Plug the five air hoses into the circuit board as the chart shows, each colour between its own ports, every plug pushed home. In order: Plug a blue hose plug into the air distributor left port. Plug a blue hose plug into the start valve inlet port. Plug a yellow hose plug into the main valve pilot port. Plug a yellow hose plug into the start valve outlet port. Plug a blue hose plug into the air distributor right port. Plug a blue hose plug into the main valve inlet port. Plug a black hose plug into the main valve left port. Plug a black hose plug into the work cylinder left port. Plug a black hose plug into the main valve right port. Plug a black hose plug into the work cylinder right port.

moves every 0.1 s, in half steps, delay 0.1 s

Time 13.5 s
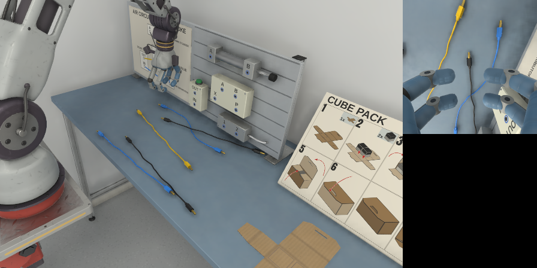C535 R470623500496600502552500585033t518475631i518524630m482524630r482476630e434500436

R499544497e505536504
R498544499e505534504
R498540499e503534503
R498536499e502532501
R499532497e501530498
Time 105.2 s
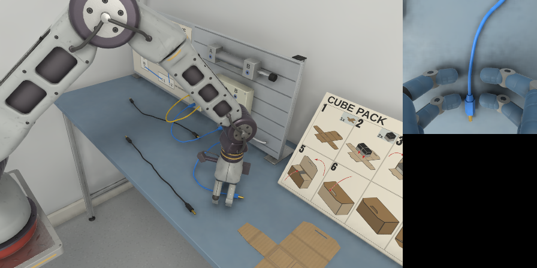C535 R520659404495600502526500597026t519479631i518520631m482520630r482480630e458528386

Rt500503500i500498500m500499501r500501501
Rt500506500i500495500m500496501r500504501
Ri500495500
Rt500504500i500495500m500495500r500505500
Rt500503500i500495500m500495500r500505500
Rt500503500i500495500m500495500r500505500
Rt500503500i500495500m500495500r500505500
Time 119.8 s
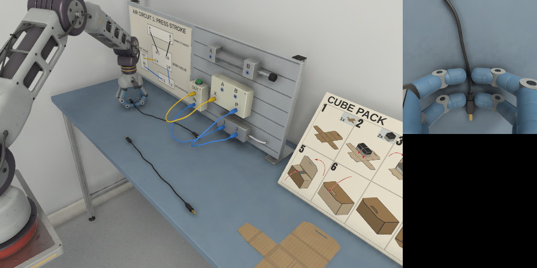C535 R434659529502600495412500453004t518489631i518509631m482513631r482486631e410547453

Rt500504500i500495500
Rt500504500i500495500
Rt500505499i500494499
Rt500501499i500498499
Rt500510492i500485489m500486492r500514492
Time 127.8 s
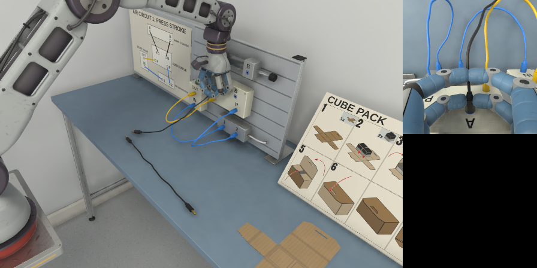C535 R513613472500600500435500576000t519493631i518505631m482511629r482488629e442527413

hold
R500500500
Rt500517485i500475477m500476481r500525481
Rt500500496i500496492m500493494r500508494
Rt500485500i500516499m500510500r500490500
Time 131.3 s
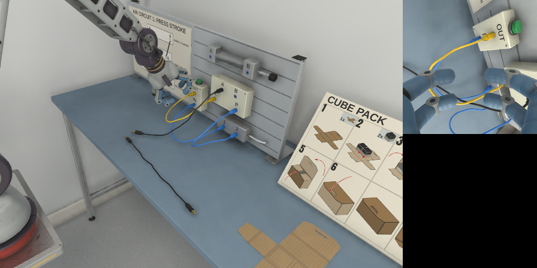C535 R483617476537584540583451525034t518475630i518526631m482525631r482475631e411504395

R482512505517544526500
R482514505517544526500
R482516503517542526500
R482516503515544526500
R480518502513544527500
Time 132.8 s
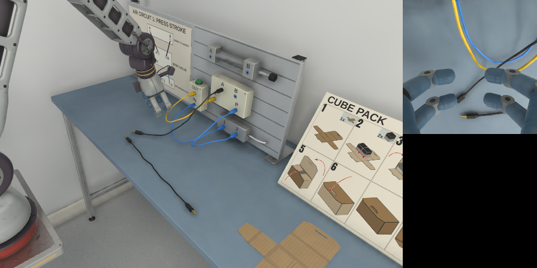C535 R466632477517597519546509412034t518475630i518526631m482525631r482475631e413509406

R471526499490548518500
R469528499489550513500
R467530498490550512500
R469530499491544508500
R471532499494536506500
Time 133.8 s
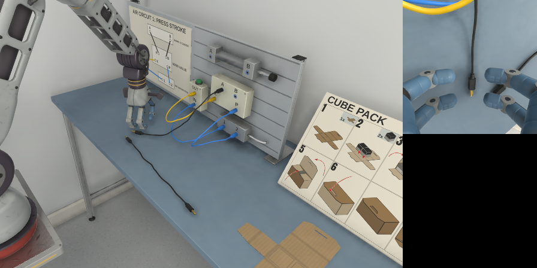C535 R452646476505600499477500403034t518475630i518526631m482525631r482475631e416516419

hold
R500504500i500498500m500498500r500502500
R503520497500502500500t500504500i500495500m500496500r500504500
R504538493500506500500t500505498i500491496m500491496r500509496
R504544493500506500500t500500501i500499500m500499500r500501500
R502542494500504500500t500501501i500500501m500500501r500500501
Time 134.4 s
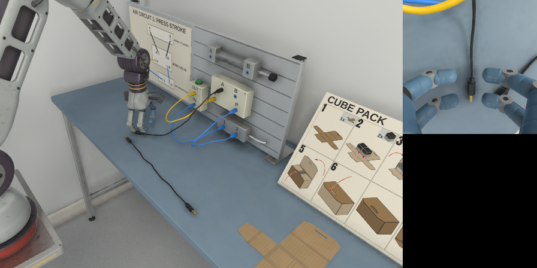C535 R453651475505600498475500403027t518478630i518521630m482521630r482479630e417517421

R501536496t500505498i500490497m500491497r500509497
R501526498t500500501i500500501m500500501r500500501
R500514500t500499501
hold
Rm500505502r500496502
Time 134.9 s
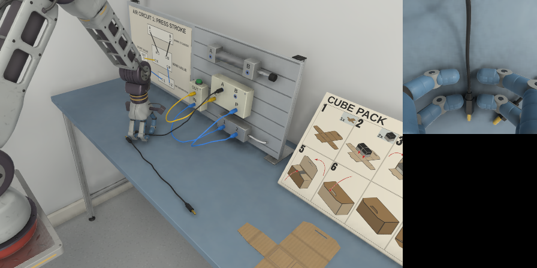C535 R453659474505600498473500404022t518479631i518518630m482517629r482483629e420521424

Rm500505502r500496502
Rt500502500i500499500m500502502r500499502
Rt500506499i500495500m500497502r500503501
Rt500506499
Rt500505500i500495500m500496501r500504501
Rt500503500i500495500m500496501r500504501
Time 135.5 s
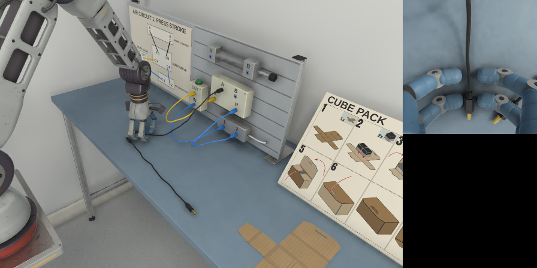C535 R453658474505600498473500404016t518484630i518517631m482517630r482483630e420521424

Rt500503500i500495500m500496501r500504501
Rt500503500i500495500m500496501r500505501
Rt500503500i500495500m500496501r500505500
Rt500503500i500495500m500501500r500499500
Rt500504500i500495500m500501500r500499500
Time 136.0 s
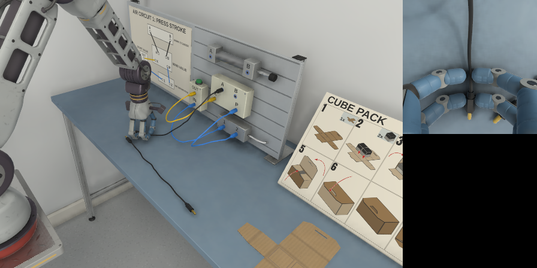C535 R453658474505600499473500404006t518488631i518510631m482514631r482487631e420521424

Rt500504500i500495500
Rt500504500i500495500
Rt500505499i500494499
Rt500505499i500498499
Rt500508494i500487491m500489495r500511494
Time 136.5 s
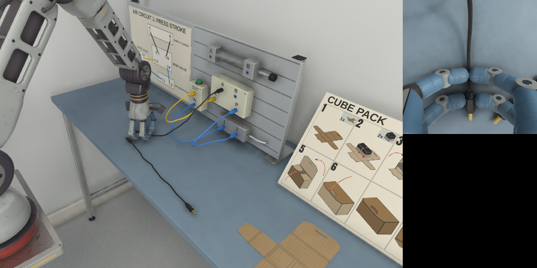C535 R453658474505600498473500404000t518492632i518507632m482514630r482486630e420521424

Rt500516487i500475479m500477485r500524484
Rt500522479i500466467m500468474r500532473
Ri500467469r500531475
Rt500520483i500470473m500472479r500528479
hold
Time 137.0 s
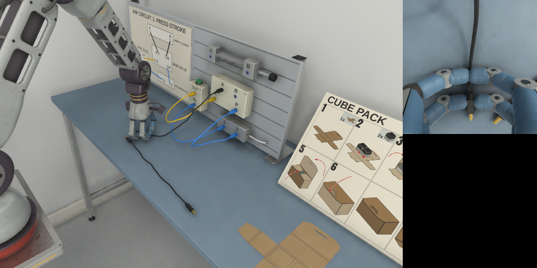C535 R453659474505600498473500404000t519493630i518505630m482511628r482489628e420521424

Ri500469472
R502500501t500521482m500471479r500529478
R502478501t500521481i500468471m500471478r500530477
R500450500t500522481i500468470m500470477r500530476
R499422497m500470476
R501406498
R501394498r500531475
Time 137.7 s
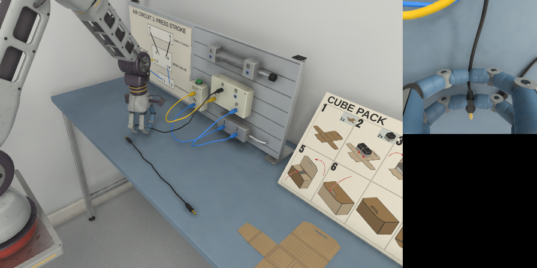C535 R453649474505600499473500404000t519493631i518505630m482511629r482489629e417516419

R500392500
R500392500
R500396500500498500500m500470475
R504414501503482499500
R509438505506464495500
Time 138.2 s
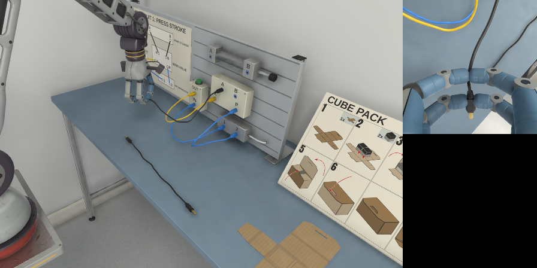C535 R453619474505600499474500404000t518493631i518505630m482511629r482489629e408507405

R512456508509452490500
R512464508512450487500
R512470508513450485500
R512472508514450481500
R512474508515452479500
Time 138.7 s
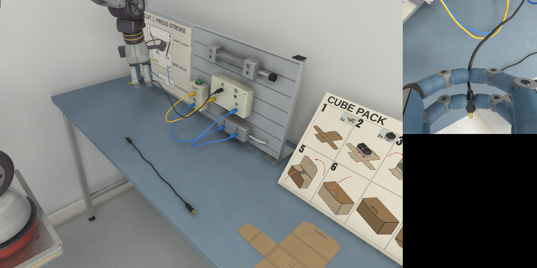C535 R457607476512599512516510402000t518493631i518505630m482511629r482489629e404503396

R511476505513452479500
R513478506510452476500
R513480506508452473500
R513482506506454473500
R511482504503454471500
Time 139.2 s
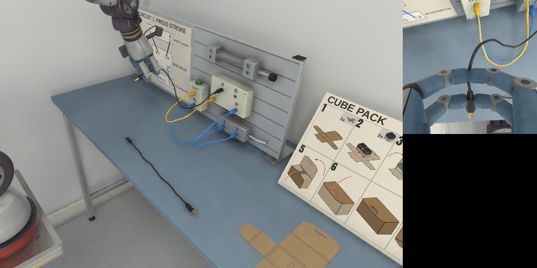C535 R460600479522593531561512421000t518493631i518505630m482511629r482489629e400500388

R511484504501454471500
R511486505496454472500
R513488506494454471500
R513490504491456470500
R512494502487456473500
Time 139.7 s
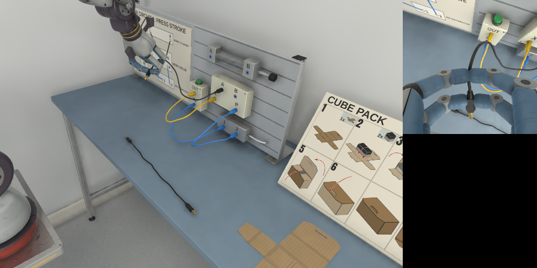C535 R464596481529586542589491455000t518493631i518506630m482511629r482489629e397499384

R511494504484458476500i500467469
R508496502490472484500
hold
hold
hold
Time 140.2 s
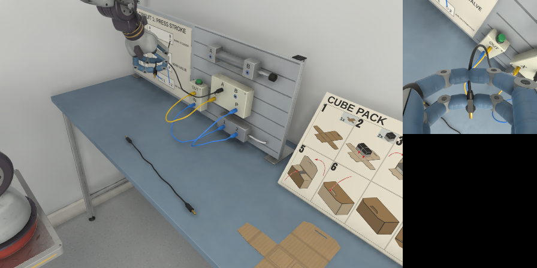C535 R466595481531585543595473485000t519493631i518506631m482511629r482489629e398499384

R506498500491482489500
R513498500484462478500
R515498500481456473500
R515496500481456473500
R513496500481454475500
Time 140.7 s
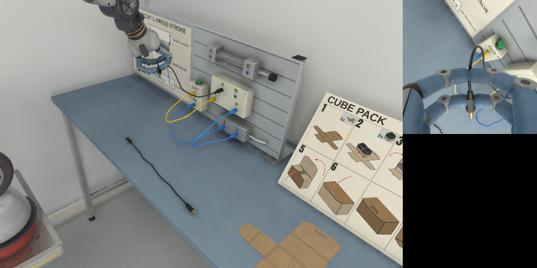C535 R469594481533584542591460509000t519493631i518506631m482511629r482489629e398499385

R513498500481456475500
R513498498481456475500
R515498498480456477500
R516498497477456478500
R518498497475456480500r500531474
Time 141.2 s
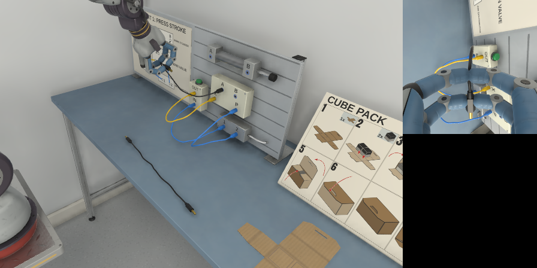C535 R472594481534585541567448553000t519493631i518505631m482511629r482489629e400499386

R518498495474456483500
R518498495473454487500
R518496495471454491500
R521496494470456495500t500523480
R521496494470456497500
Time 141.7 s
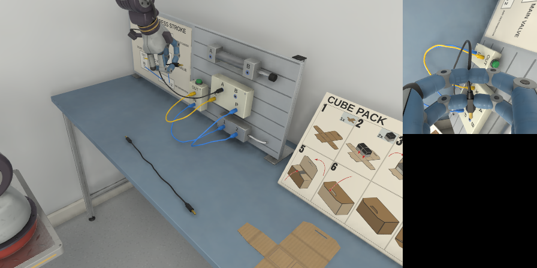C535 R477593479529590534529458586000t519493631i518505630m482511629r482489629e404501389

R523496495469454499500
R523494495470454501500
R525492495471454506500
R526492496472454508500i500468470
R528494498474454509500
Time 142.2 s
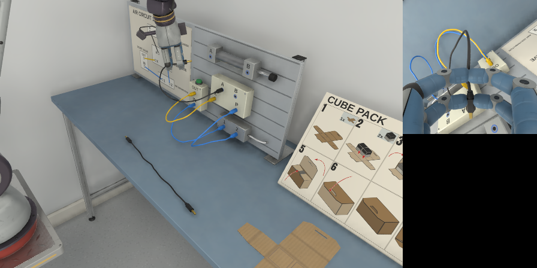C535 R483591477516597518488484598000t519494631i518504630m482511629r482489629e412505397

R530492499476454511500t499521482
R532492499479454512500
R530494503484458512500
R527494506487462508500
R526498510492470504500
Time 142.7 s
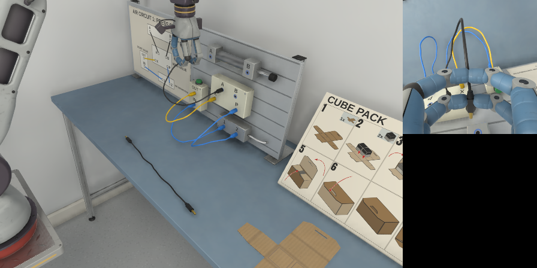C535 R490589477501600502448499586000t519495630i518504630m482511629r482489629e424513407

R524500512497480503500
hold
R504500501500498500500
R500500500
hold
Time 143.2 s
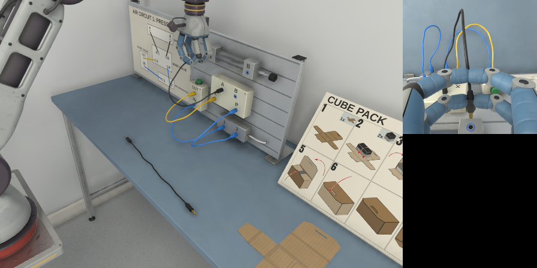C535 R495589478498600498435500576000t519495630i518504630m482511629r482489629e430518412

hold
hold
R507500504t499521481
R513502511500498500500
R517504512
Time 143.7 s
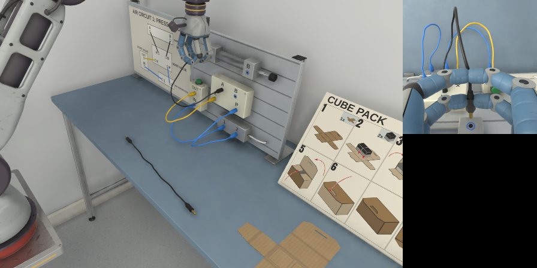C535 R496589479498600498435500576000t518494630i518504630m482511629r482489629e430519412

R515504511
R512502510
R508500509
R506500506
R505500504m500469475
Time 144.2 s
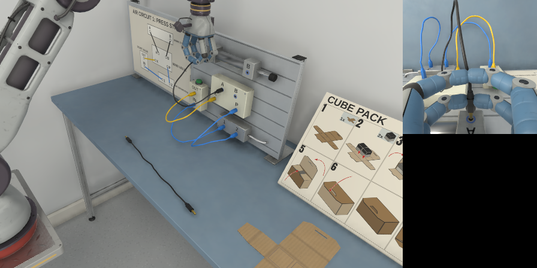C535 R499590482498600498434500575000t517494630i518504630m482511629r482489629e433522415

R505498504
R505500504
hold
hold
R506500506
R513498512
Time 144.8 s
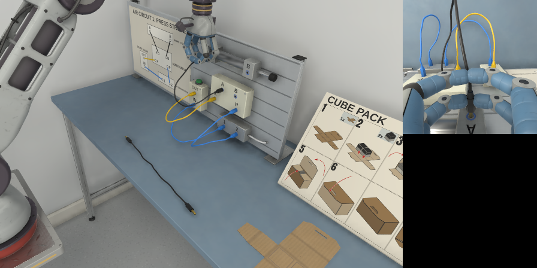C535 R500590483498600498434500575000t517494630i518504630m482511629r482489629e435523416

R516500516
R513500512
R513500512
R515500513
hold
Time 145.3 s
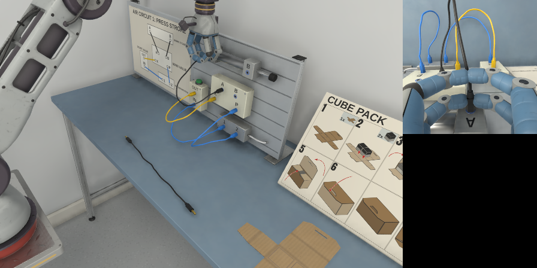C535 R503590485498600498434500575000t517494630i518504630m482511629r482489629e437527419

hold
R505500506
R501500503
R500500500
hold
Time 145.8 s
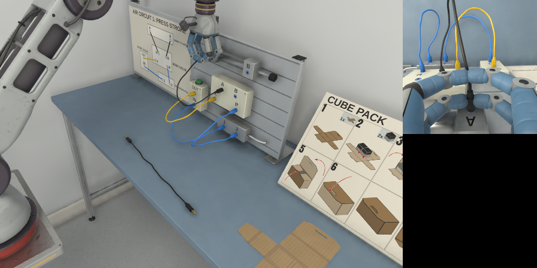C535 R503590485498600498434500575000t517494630i518504630m482511629r482489630e437526418

Rm500469474
hold
Ri500469470m500470474r500530474
Rt501514487i500479481m500478483r500522483
R500500500t501497498i500501496m500497496r500503496
Rt501483501i500519500m500512500r500488500
R500500500t501481501i500522501m500515501r500485501
Rt500483501i500521501m500516502r500483502
R498496499500498500500t500494500i500509501m500507502r500492502
